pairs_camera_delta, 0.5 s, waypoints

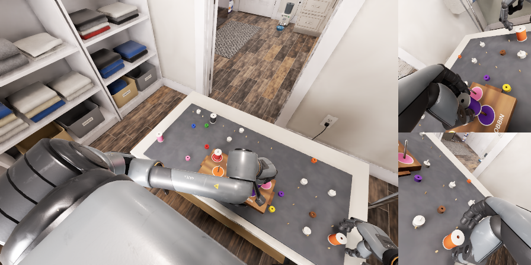R 472 340 539, 0 61 79, 32 -75 58, 47, tips 16 15 124, 26 79 125, 6 79 124, -13 41 67. L 210 173 598, 0 61 80, -90 35 -26, 25, tips 17 -26 123, 25 -68 125, 6 -67 125, -14 -43 56. Camera 723, 0 -61 -80

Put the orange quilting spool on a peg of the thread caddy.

R: position x=-1 y=+10 z=+18 rotation rx=-0.1 ry=-0.3 rz=-0.3 grip=-4 thumb thumb_x=+1 thumb_y=+4 thumb_z=+0 index index_x=+0 index_y=-3 index_z=+0 middle middle_x=+0 middle_y=-3 middle_z=+1 ring ring_x=+0 ring_y=+0 ring_z=+0 | L: position x=+0 y=+3 z=+9 rotation rx=+0.0 ry=+0.1 rz=-0.1 grip=-15 thumb thumb_x=+1 thumb_y=-11 thumb_z=-2 index index_x=+0 index_y=+5 index_z=-1 middle middle_x=+0 middle_y=+5 middle_z=-2 ring ring_x=+0 ring_y=+0 ring_z=+0
